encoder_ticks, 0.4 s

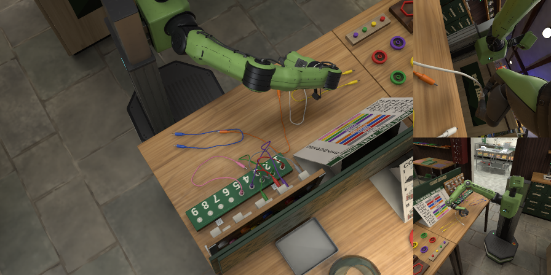R joints -35 120 82 96 15, 395 -348 912, 21 60 -78, -69 65 32, 1, tips 18 35 106, 19 58 108, 7 45 62, -10 43 56. Torso joints 503. Base. Camera -204 -1083 2512, 11 35 -93, 90 -43 -6
1655,3410,2980,3140,2221,1,18,35,106,19,58,108,7,45,62,-10,43,56,503,0,0,2048

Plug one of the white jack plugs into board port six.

1724,3437,2951,3146,2591,0,18,39,104,20,53,105,7,44,63,-10,43,55,503,0,0,2048
